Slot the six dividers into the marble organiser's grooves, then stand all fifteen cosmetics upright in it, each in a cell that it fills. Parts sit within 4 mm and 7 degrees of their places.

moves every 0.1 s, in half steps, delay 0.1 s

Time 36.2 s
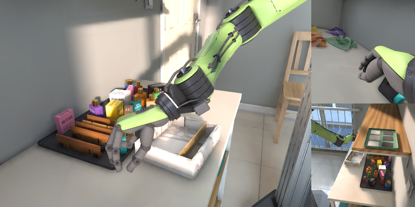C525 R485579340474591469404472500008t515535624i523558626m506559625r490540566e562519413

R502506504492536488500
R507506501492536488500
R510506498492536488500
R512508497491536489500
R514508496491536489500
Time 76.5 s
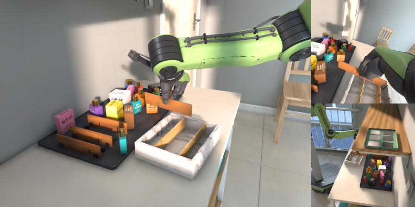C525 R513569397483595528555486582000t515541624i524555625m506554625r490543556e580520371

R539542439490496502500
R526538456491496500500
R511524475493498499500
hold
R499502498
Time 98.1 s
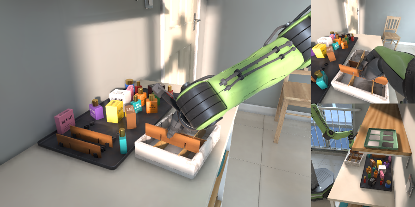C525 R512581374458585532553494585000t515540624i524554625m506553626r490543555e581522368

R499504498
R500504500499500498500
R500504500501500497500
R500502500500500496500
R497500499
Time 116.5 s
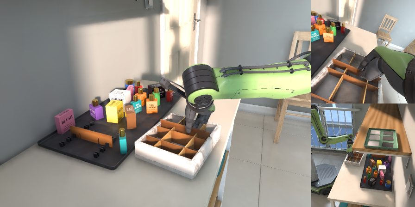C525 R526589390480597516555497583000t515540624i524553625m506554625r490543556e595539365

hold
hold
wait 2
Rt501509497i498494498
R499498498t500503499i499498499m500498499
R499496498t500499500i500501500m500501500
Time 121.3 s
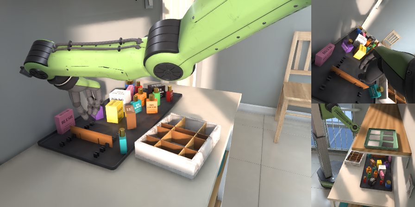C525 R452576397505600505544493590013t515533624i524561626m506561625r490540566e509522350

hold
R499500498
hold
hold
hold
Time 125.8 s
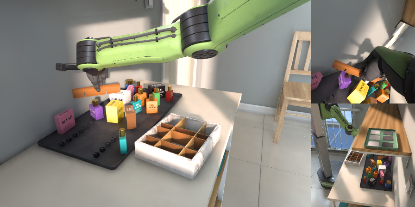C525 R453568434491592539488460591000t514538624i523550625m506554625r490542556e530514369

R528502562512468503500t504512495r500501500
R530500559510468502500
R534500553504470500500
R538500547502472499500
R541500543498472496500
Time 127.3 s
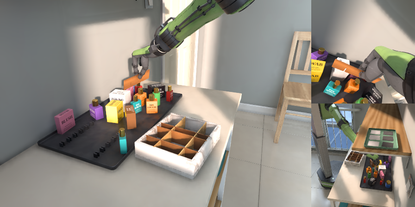C525 R488567459483598511426480564000t514538624i523550626m506554625r490543556e545492382

R554510463478478479500
R552512459478480479500
R542512462479482483500
R531510467484486488500
R517506479490492491500
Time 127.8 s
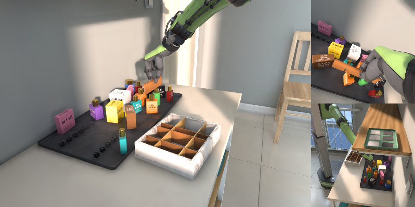C525 R501570450500600491414504551000t514538624i523550626m506554625r490543556e547490383

hold
R499498498
hold
R500498500
R500490500e500492500
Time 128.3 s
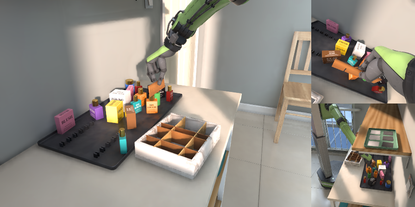C525 R503570448503599488413508549000t514538624i523550626m506554625r490543556e546489383

R500474500e500476500
R500456500e500462500
R501446497e500454500
R501446497e500452500
R501454497e500454500
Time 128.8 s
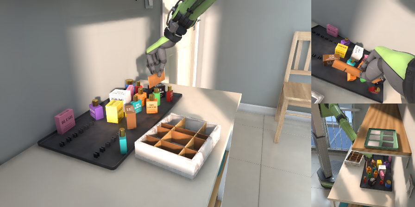C525 R503559448503599488413508548000t514538624i523550626m506554625r490543556e546479383

R501468497e504462500
hold
hold
hold
hold
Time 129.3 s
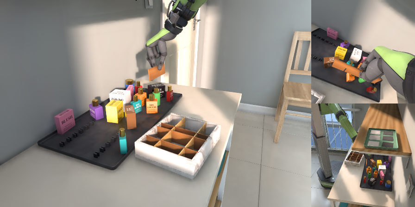C525 R503556448503599488413508549000t514538624i523550626m506554625r490543556e547475383

hold
hold
R500498500 B497500502
B493500505
B488500510
B484500513
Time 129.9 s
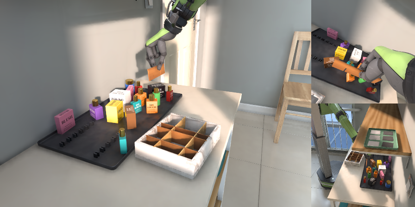C525 R503556447503599488413508548000t514538623i523550626m506554625r490543556e547475383

B478500517
B474500520
B469499525
R500498500 B465499528
R499498498 B461499531
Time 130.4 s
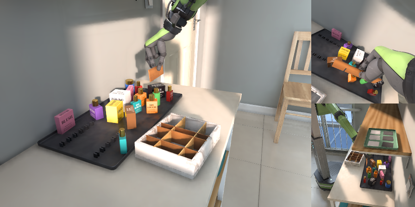C525 R502555444504599488409508541000t514538623i523550626m506554625r490543556e551474384

B457499533
B453498538
B449498540
R500500500 B445498543
R500500500 B442498545
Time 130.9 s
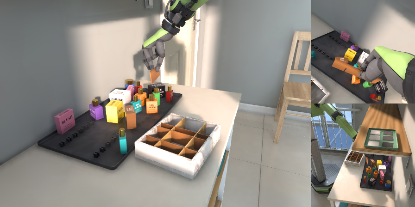C525 R501555439505599489405508529000t514539623i523550626m506554625r490543556e559474386

B439497549
B437497551
B434497553
B431496554
R500500500 B428496557
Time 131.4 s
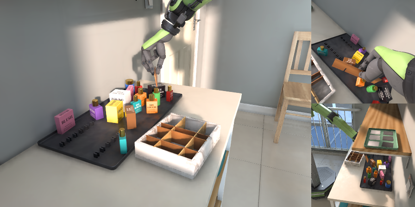C525 R501555432507599490401508511000t514539623i523551626m506554625r490543556e568474391

B427496557
B426496558
B425495560
B424495561
B422495560
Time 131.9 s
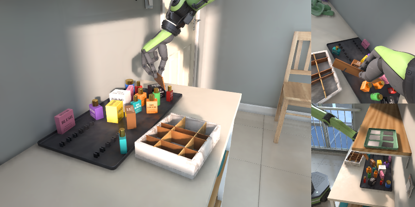C525 R503555424509599492401508489000t515539623i523551626m506554625r490543556e577474398

B421495560
B422495560
B423495561
B423495560
B423495560
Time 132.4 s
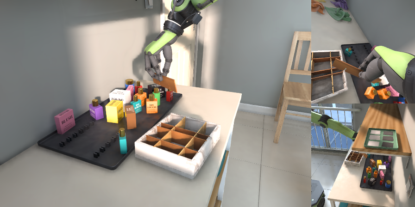C525 R507555416511599494406508467000t515539623i523551626m506554625r490543556e584474408

B424495559
B426496558
B428496555
B429496555
B431496554
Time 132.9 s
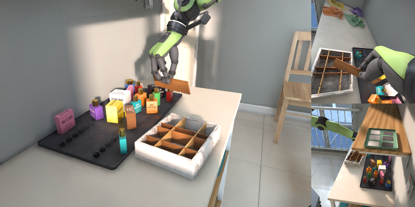C525 R512555410512599497416508447000t515539623i524551626m506554625r490543556e590474418

B434496551
Rt503511497i499497498m500497499 B436497548
R500500500 B439497545
B443497543
B447498541
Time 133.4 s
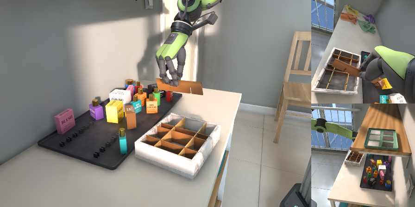C525 R517555405512599499427508432000t514538624i523550626m506554625r490543556e592474428

B450498536
B453498533
B457499532
R500500500 B461499527
B466499525
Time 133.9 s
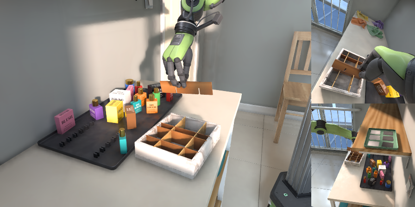C525 R522555403512599501437508423000t514538624i523550626m506554625r490543556e593474435

B470499522
B474500518
R501498502 B479500513
Ri500498498m500496498 B484500511
B488500509
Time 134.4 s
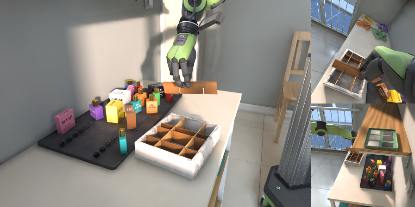C525 R524555403512599501443508418000t514538624i523550626m506554625r490543556e592475440

R501500497 B493500506
hold
hold
R503526501495504504500 B500500500
R506554504493506510500i499499499
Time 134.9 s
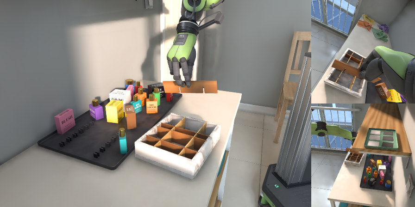C525 R524556403512599501444508418000t515538624i524550626m506554625r490543556e592475442

R510574509491510515500
R514580507492512517500
R517572503493512514500
R513554501496510511500
R509530500499506507500
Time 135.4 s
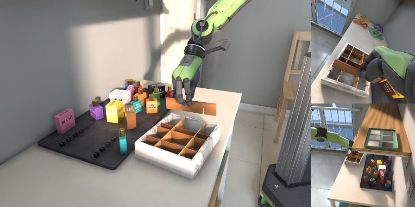C525 R527574404500600494436496423000t514538624i523550626m506554625r490543556e595485449

hold
R501500502
hold
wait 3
R498498501
hold
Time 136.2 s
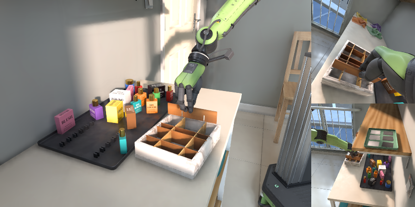C525 R527577404498600494435494424000t514538624i523550626m506554625r490543556e595486449

hold
hold
R501502497504502505500
R503506497509504509500
R505508498
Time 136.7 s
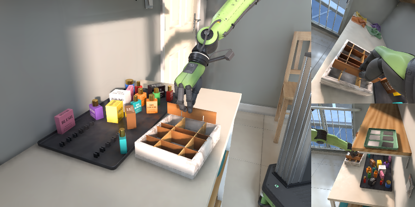C525 R527577404495600497434494425000t514538624i523550626m506554625r490543556e595485449

R504508498502500504500
R500506500
hold
R500500500
hold
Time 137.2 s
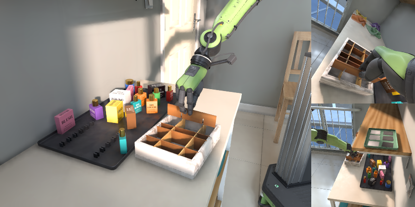C525 R527579404493600498434494425000t514538624i523550626m506554625r490543556e595485449

hold
hold
hold
R502500499
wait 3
R503502501499500503500
R503504501499502503500
R503506501
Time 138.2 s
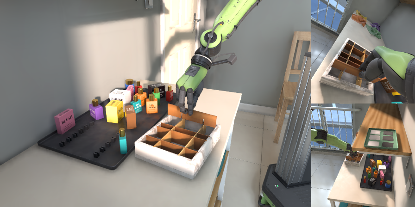C525 R527579404492600497434493425000t515538624i523550626m506554625r490543556e595486450

R501506502
R500504500
R499504498499500503500
hold
R503502501
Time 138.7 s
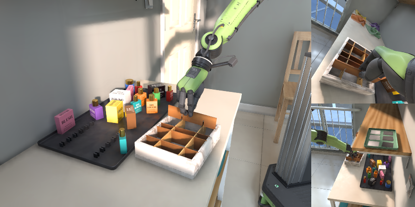C525 R527581404491600497434492426000t515538624i523550626m506554625r490543556e595487450

hold
R504500498
R504502498
R503502501
R503504501497500499500
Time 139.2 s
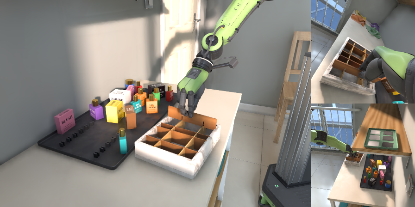C525 R528581404491600497434492426000t514538624i523550626m506554625r490543556e596488450

R500504500496500500500
R500504500
R501504502497500499500t504512496i500499499m499495498
R501502502497500499500
R501502502496500500500
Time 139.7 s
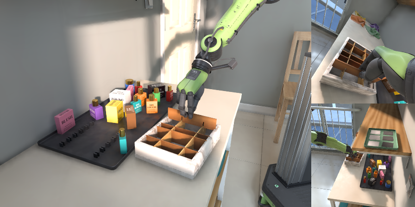C525 R528582404492600494434490426000t514538624i523550626m506554625r490543556e597490450

hold
hold
R500500500
hold
R500500500
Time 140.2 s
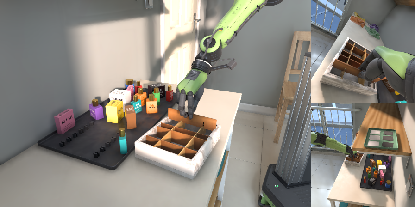C525 R528582404492599493434489426000t515538624i523550626m506554625r490543556e597491450

R500510500e497510499
R500526500e497526499
R500538500e497538499
R499536498e499536498
R500524500e499526498
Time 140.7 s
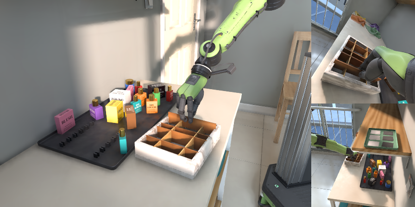C525 R528588404492599493434489426000t515538624i523550626m506554625r490543556e597498450

R500508500e497510499
hold
hold
hold
Rt502506498i500499500m500498499
R502498499t500501500i500500501m500499500
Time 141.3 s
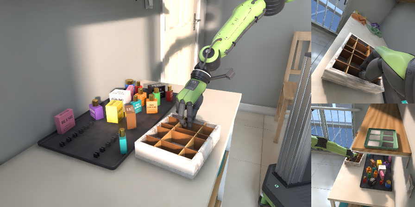C525 R527590404492599493434489426000t515538624i523550626m506554625r490543556e597499450

R502496499501500497500t500499500i500501500m500501500
R500494500t500497500i500503501m500503500
R500494500t501497500i501507502m500504500
R500492500502498499500t501496500i500509501m500505500r500499502
R500486500503498497500t501498500i500508500m500503500r500499505
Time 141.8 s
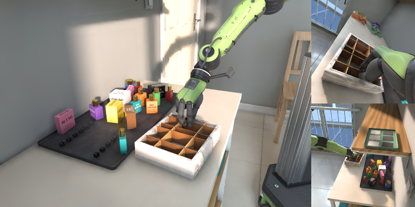C525 R528589404493600493434490426007t515535624i524555627m506558626r490543556e596498450

R500478500504500494500i500505499r500499505
R499466498507498490500t500501500i501505499r500499505
R496458500507498486500i500501499m501500500r500499505
R486448508506500484500i500499499r500498504
R475440518504502485500t500496500i500502499m500504500r500499503
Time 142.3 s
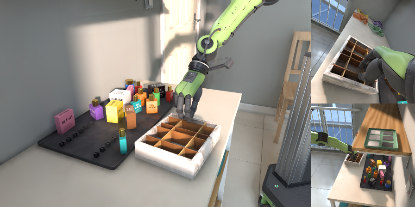C525 R527581405501600498434499425011t515534624i524561626m506560626r490541564e593488447

R461440530503508492500t500488500i500511500m500512500
R454448540502512499500t500480500i500520500m500520500
R450450544502516504500t500475500i500525500m500524500
R453450543502516504500t500475500i500524500m500524500
R461456539502514504500
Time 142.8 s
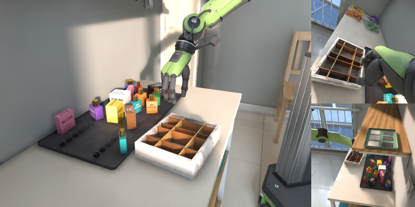C525 R516567414505600500427504431058t515511625i524584626m506583626r490540566e592485445

R472466530500510504500
R484482518
R496494506501502502500
hold
hold
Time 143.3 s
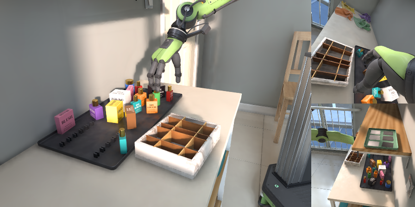C525 R511561419503600500423503436082t515498624i524595626m506595626r490540566e592485446

B499500499
B493500489
B482500472
R500500509 B471501454
R498500516 B464502442
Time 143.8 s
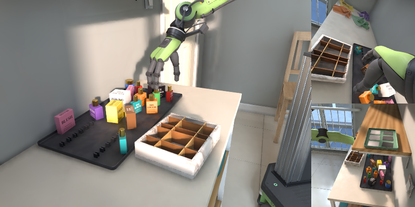C525 R508561432503600501421503439082t515498625i524595626m506595626r490540566e590484460

B462502440
B466502448
B476501463
R502496490 B489500483
R501498487
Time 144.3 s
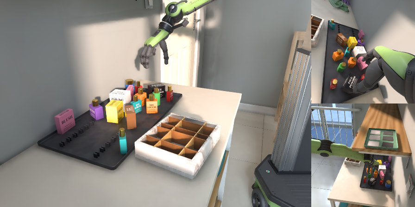C525 R503561489503600499411502455082t515498625i524595626m506595626r490540566e588485495

hold
R499500494
hold
hold
hold
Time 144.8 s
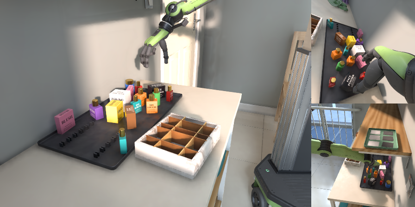C525 R503561486503600499411502454082t515498625i524595626m506595626r490540566e588485494

hold
hold
R500508500e500508500
R501524502e500524500
R500540500e500540500
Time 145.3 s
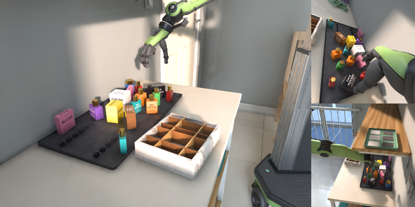C525 R503562486503600499411502454082t515498625i524595626m506595626r490540566e588487494

R500552500e501548502
R499554498e501548502
R500550500e501548502
R498538501e499544498
R498520501e499528498
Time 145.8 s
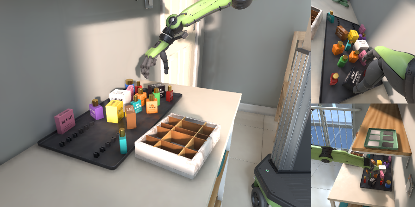C525 R503576486503600499411502455082t515498625i524595626m506595626r490540566e588499494

hold
hold
hold
hold
hold
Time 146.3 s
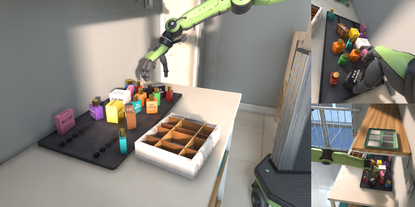C525 R503577486503600499411502455082t515498625i524595626m506595626r490540566e588500494

R500506500
R502518499e500518500
R502532499e500532500
R500534500e500536500
R498526501e500528500
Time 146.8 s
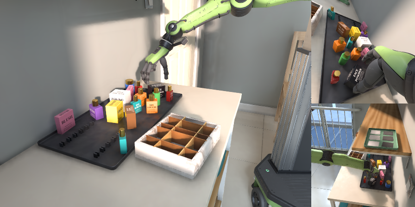C525 R503582486503600499411502454082t515498625i524595626m506595626r490540566e588506494

hold
hold
hold
hold
hold
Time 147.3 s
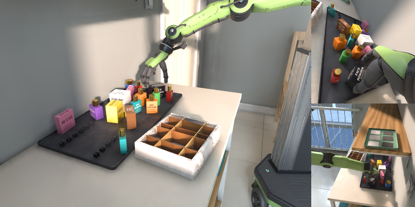C525 R502584486503600499411502455082t515498625i524595626m506595626r490540566e588507494

hold
R501502502
R501508502501500502500
R502514499502500504500t500504500i500498500m500496500
R502514499500500504500i500497500
R500510500t500504500m500496500
R500506500t500504500i500497500m500495500
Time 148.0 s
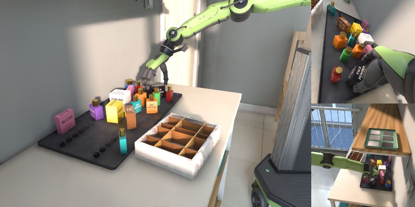C525 R503587486501600500411500455076t515501625i524593626m506592626r490540566e589509495

Rt500504500m500495500
Rt500504500i500497500m500495500
Rt500504500i500497500m500495500
Rt500504500m500495500
Rt500499500i500497500m500500499
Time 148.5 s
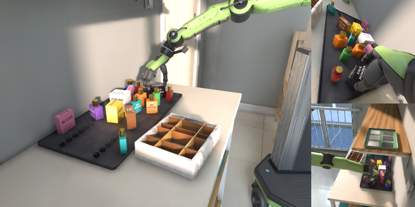C525 R503587486500600500411500455066t515506625i524588626m506586626r490540566e589509495

hold
Ri500497500
Ri500497500
Ri500497500
Rt500503500i500501499m500499500
Rt500508500i500499500m500497500r500500498
Rt500512500i499497500m500495500r500500497
Ri499495500m500494500
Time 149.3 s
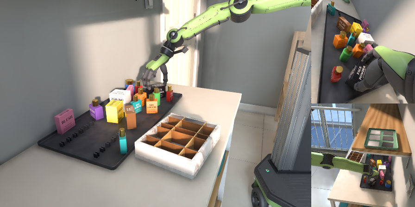C525 R503587486500600500411500455064t515506624i524586625m506586625r490540565e589509495

Rt500511500i499493500m500493500r500500497
R500498500i500493500m500493499r500500497
R500492500t501511500m500493499
R500486500501500497500r500500497
R498476501500500496500
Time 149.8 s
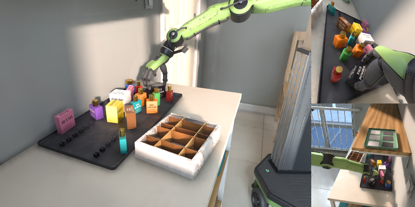C525 R502586486501600500411500455062t515507625i524584626m506584625r490540561e588508495

R498468501499500494500
R497458499499500492500t500512499r500501498
R496450500499500492500
R496444502498500495500
R496444502498500495500r500501499e497492488
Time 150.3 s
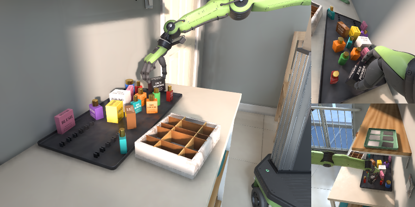C525 R502576486507600499411506455062t515507624i524584626m506584625r490541557e587505492

R496444502498500495500
R496446500
R484446489497500503500r500501499
R474456476494502511500
R461472461490504522500
